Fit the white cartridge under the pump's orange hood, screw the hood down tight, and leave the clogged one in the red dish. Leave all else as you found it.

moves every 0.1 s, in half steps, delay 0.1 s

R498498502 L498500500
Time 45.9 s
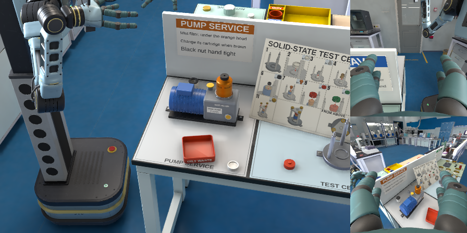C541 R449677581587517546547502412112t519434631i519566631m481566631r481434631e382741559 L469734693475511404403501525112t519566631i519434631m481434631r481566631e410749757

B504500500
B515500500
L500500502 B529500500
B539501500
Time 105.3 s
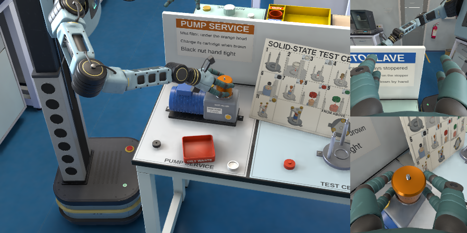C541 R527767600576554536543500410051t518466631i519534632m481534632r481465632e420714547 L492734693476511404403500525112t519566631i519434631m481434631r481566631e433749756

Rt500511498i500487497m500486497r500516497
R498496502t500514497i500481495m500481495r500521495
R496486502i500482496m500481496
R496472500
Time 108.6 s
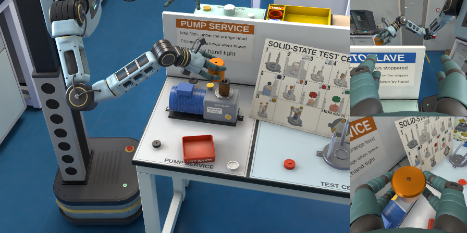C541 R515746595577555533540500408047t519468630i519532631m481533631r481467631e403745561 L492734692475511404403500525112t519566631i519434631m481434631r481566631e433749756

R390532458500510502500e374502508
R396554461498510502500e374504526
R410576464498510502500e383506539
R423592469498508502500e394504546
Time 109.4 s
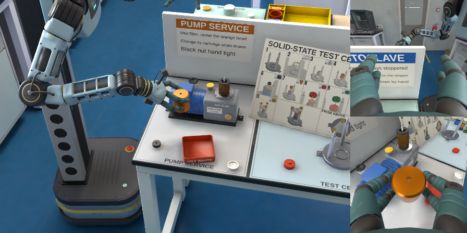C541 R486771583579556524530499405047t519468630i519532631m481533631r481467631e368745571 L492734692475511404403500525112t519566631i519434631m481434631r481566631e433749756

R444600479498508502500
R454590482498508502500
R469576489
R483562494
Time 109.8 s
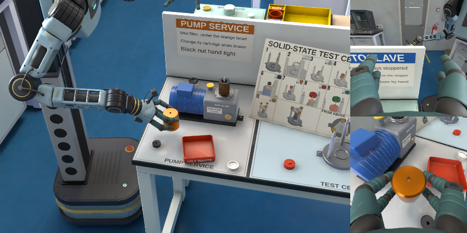C541 R477788579580557520525499403047t519468630i519532631m481533631r481467631e359743576 L492734692475511404403500525112t519566631i519434631m481434631r481566631e433749756

R492546499500500500500
R498530500t500509498i500486497m500485497r500516497
R498516500t500504499i500495499m500494499r500506499
R498506500t500499500i500501500m500501500r500499500
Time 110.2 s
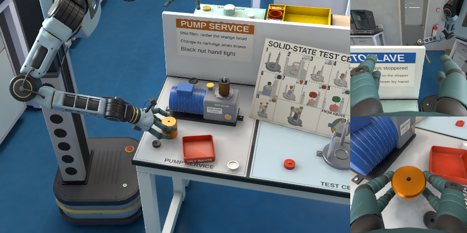C541 R476796579580557520525499403048t519468630i519532631m481533631r481467631e359743576 L492734692476511404403500525112t519566631i519434631m481434631r481566631e433749756

Rt500497500i500503500m500503500r500497500
Rt500495500i500504500m500504500r500495500
Rt500491500i500509500m500509500r500491500
Ri500507500m500506500r500493500
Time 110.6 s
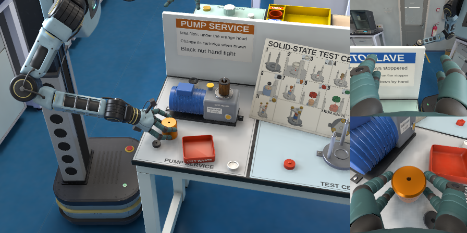C541 R476797579580557520525499403056t519464630i519536631m481537631r481464631e359743576 L492734693475511404403500525112t519566631i519434631m481434631r481566631e433749756

Rt500496501
hold
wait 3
R490492497
R480482496500498500500
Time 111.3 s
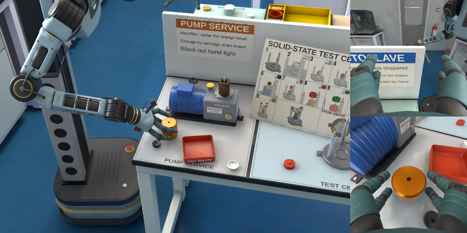C541 R476797579580557520525499403067t519458631i519542631m481542631r481458631e359743576 L492734692475511404403500525112t519566631i519434631m481434631r481566631e433749756

R461462490500494502500e467464491
R449444489498490502500t500505500i500495500m500495500r500505500e459448486
R463420493498488502500e466452483
R494408503498486502500t500501500i500497500m500497500r500503500e489480491
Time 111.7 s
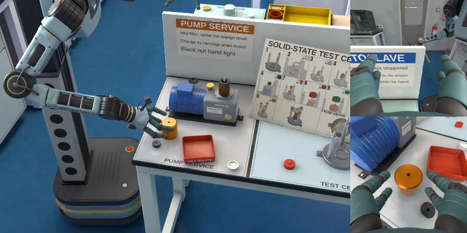C541 R470791577579558522528499404066t519459631i519541631m481541631r481459631e354737575 L492734692475511404403500525112t519566631i519434631m481434631r481566631e433749756

R540412516500486502500t500505500i500491500m500491500r500509500e530512479
R575426529500486502500t500501500i500499500m500499500r500501500e567530462
R598442535500486504500e597528439
R606452538498486504500e614516427
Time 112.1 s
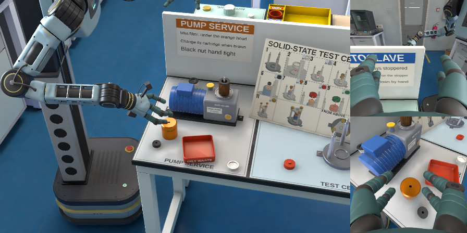C541 R477775580575559529537499407055t519464631i519535631m481535631r481465631e362738568 L492734693476511404403500525112t519566631i519434631m481434631r481566631e433749756

R608456538498486502500e622506430
R606458540498488502500e627502442
R606458540498488502500e631500458
R606458540498486502500e632500472
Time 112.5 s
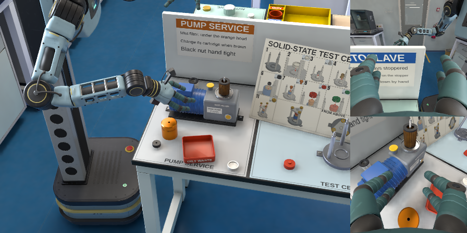C541 R494769586571561534543500410057t519463631i519537631m481537631r481463631e378739559 L492734692476511404403500525112t519566631i519434631m481434631r481566631e433749756

R602460537500486502500e625500488
R591462532500488502500
R569470526500492500500
R544480518500494500500
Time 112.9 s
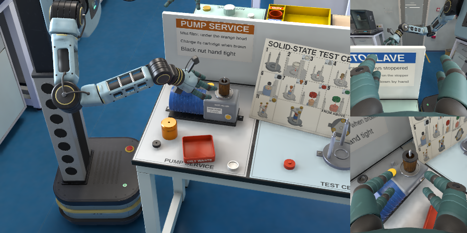C541 R514761593567563540551500414057t519463631i519537631m481537631r481463631e404739556 L492734692476511404403500525112t519566631i519434631m481434631r481566631e433749756

R521490512
hold
hold
hold
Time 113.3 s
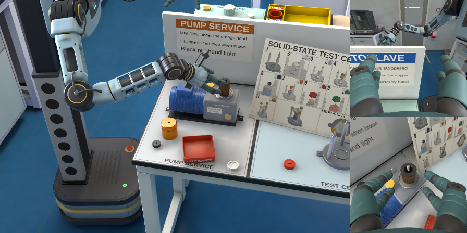C541 R518759595566563541552500415057t519463631i519537631m481537631r481463631e408739557 L492734692476511404403500525112t519566631i519434631m481434631r481566631e433749756

R507508505t500505500i500495500m500495500r500505500
R515516513
R530528519t500501500i500499500m500499500r500501500
R536534525t500504499i500493499m500493499r500507499
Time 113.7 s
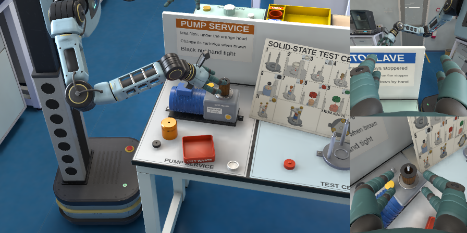C541 R520761596566563541553500415051t519467631i519534631m481534631r481466631e409740558 L492734692476511404403500525112t519566631i519434631m481434631r481566631e433749756

R536534525t500501500i500499500m500499500r500501500
R528528520t500506499i500492499m500492499r500508499
R515516513t500499500i500501500m500501500r500499500
Rt500499500
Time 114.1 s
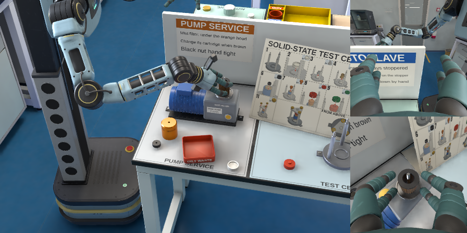C541 R526767600566563541553500415044t519470631i519530630m481530631r481470630e415743563 L492734692476511404403500525112t519566631i519434631m481434631r481566631e433749756

Ri500503501r500497501
Rt500505501i500496501m500496501r500504501
Rt500505500
Rt500505500i500495500r500505500
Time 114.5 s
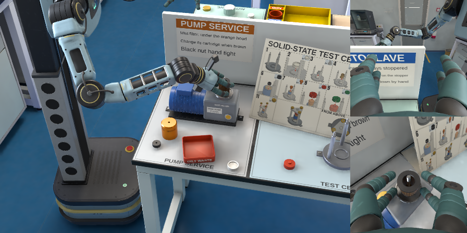C541 R527768601566563541553500415044t519470631i519530631m481530631r481469631e416743563 L492734692476511404403500525112t519566631i519434631m481434631r481566631e433749756

Rt500506500i500495500m500495500r500505500
Ri500495500m500494500r500505500
Rt500505500i500495500m500494500r500505500
Rt500501500i500495500m500499500r500505500
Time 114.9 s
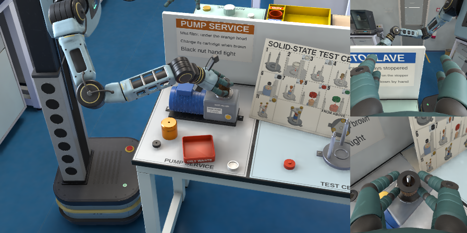C541 R527768601566563541552500415030t519477631i519524631m481524632r481476631e416743563 L492734692475511404403500525112t519566631i519434631m481434631r481566631e433749756

Rt500505498i500493498m500492497r500507498
Rt500510496i500486495m500484494r500514495
Rt500514495i500480492m500478492r500520492
R498496500
R498486500m500480493
R498472500
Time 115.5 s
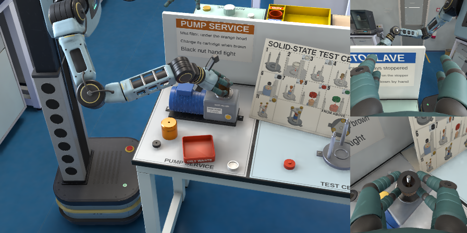C541 R527768601566563541552500415026t519479630i519521631m481523631r481478631e416743563 L492734692475511404403500525112t519566631i519434631m481434631r481566631e433749756

R498446500
R496424500
R496416500e517484492
R498418500
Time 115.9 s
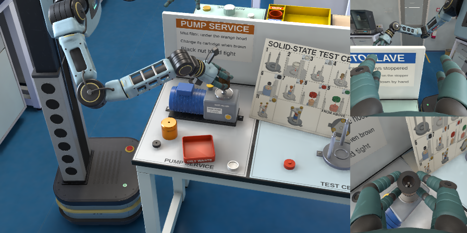C541 R527757600566563541552500415025t519480630i519521631m481522631r481478631e418740561 L492734693475511404403501525112t519566631i519434631m481434631r481566631e433749756

R498434500
R498452500
R498472500
hold
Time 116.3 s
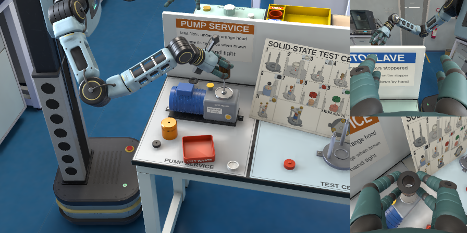C541 R527748600566563541552500415025t519480630i519521631m481522631r481478631e420738560 L492734692475511404403500525112t519566631i519434631m481434631r481566631e433749756

hold
hold
R491496491500502500500
R482494476500504500500
R465498449498510500500
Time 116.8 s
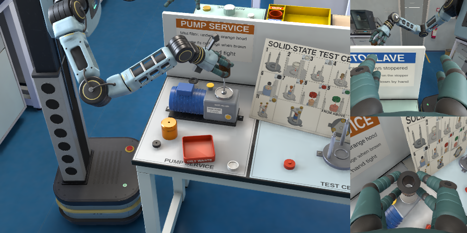C541 R526747600566563540552500415025t519480630i519521631m481522631r481478631e419737559 L492734693475511404403500525112t519566631i519434631m481434631r481566631e433749756

R451510426498514500500
R442534413498518502500e419494473
R442558411498518502500e414502484
R446580415498520502500e417510496
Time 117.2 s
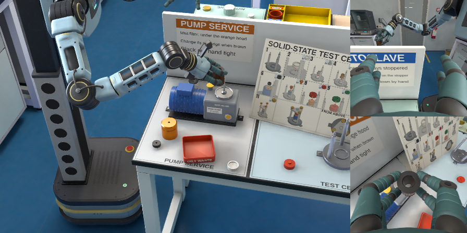C541 R518750586569564534544500410025t519480630i519521631m481522631r481478631e406736554 L492734692475511404403500525112t519566631i519434631m481434631r481566631e433749756

R448592420498520502500e422516505
R451598424498522502500
R451602426498522502500
R451602426498522502500
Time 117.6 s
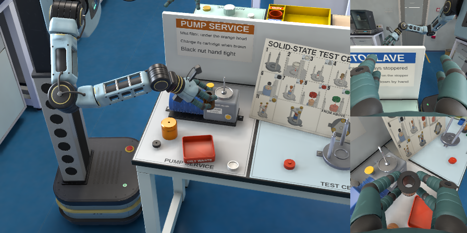C541 R510766572572564525533500406025t519480630i519521631m481522631r481478631e392739556 L492734692475511404403500525112t519566631i519434631m481434631r481566631e433749756

R451602428498520502500
R456596436498518502500
R463588447496514502500
R475574466498510502500e490518519
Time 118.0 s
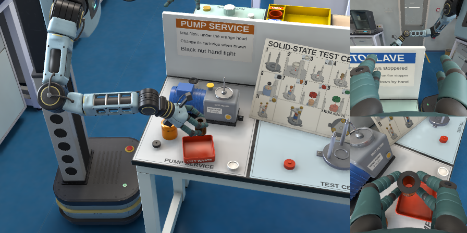C541 R502784560574565517522500402025t519480630i519521631m481522631r481478631e385741559 L492734692475511404403500525112t519566631i519434631m481434631r481566631e433749756

R486562481e500518518
R493546495
R496532500t500508497i500486495m500485495r500514495
R498516502t500503500i500495499m500495499r500505499
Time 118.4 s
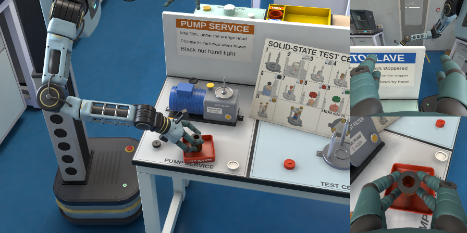C541 R500794556574566514519500402025t519480630i519521631m481522631r481478631e385744561 L492734692476511404403500525112t519566631i519434631m481434631r481566631e433749756

Rt500499500i500501500m500501500r500499500
R498500500t500497500i500503500m500503500r500497500
Rt500495500i500505500m500505500r500495500
Rt500490500i500509500m500509500r500491500
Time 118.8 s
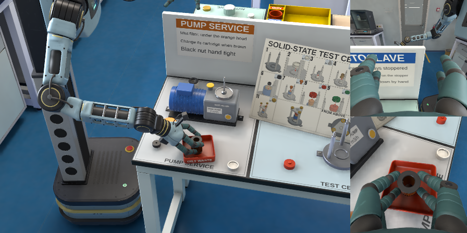C541 R500796556574566514519499402030t519477631i519524631m481525631r481476631e385744562 L492734692476511404403500525112t519566631i519434631m481434631r481566631e433749756

Rt500492500i500507500m500506500r500493500
Rr500496500
Rt500499500
hold
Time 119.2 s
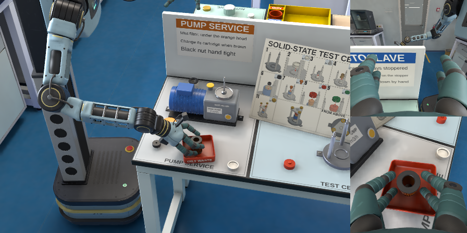C541 R500796556574566514519499402047t519468631i519531631m481531631r481469631e385744562 L492734692475511404403500525112t519566631i519434631m481434631r481566631e433749756

hold
R490490501498500502500
R480478500498498504500
R464454497497498510500
R454434500495498514500t500498500i500502500m500502500r500498500
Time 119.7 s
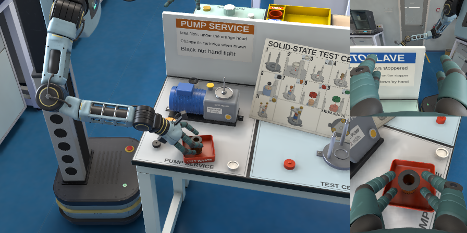C541 R498794556573567514520499402047t519469631i519531631m481531631r481469631e384743561 L492734692475511404403500525112t519566631i519434631m481434631r481566631e433749756

R461410518496498520500
R477396538496498522500
R493390555494496525500
R502390566494496525500e546460460
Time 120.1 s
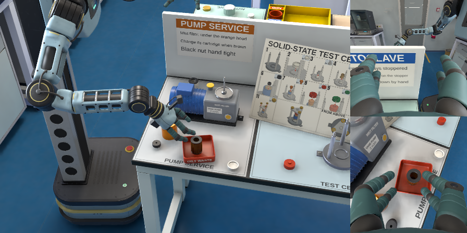C541 R492776560563577512521499402050t519467631i519533631m481533631r481467631e381734554 L492734692475511404403500525112t519566631i519434631m481434631r481566631e433749756

R507398580494496525500
R510410591494496525500
R512430605494496525500e599436459
R510448612494498525500e610452476
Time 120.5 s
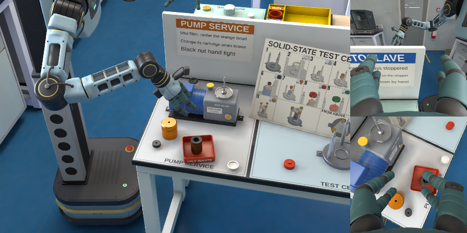C541 R494762574552585511523498403050t519467631i519533631m481533631r481467631e389728549 L492734692476511404403500525112t519566631i519434631m481434631r481566631e433749756

R509468616494498525500e617496507
R511482619494498525500e622540539
R514490625496496524500e628560564
R514496629496496524500e628556583
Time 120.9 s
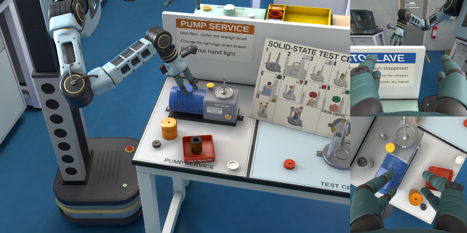C541 R495757594538592508524498403050t519467631i519533631m481533631r481467631e409726548 L492734692476511404403500525112t519566631i519434631m481434631r481566631e433749756

R514502629494496523500e621542589
R514514629494496523500e612516582
R511534621494496523500e597496571
R510552610494496523500e579498573
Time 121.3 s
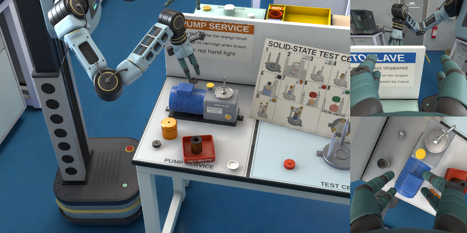C541 R498759617524597505526498404050t519467631i519533631m481533631r481467631e431734563 L492734693476511404403500525112t519566631i519434631m481434631r481566631e433749756

R509574596496496522500
R508588584496496522500
R506592570498498522500
R505588558498498520500
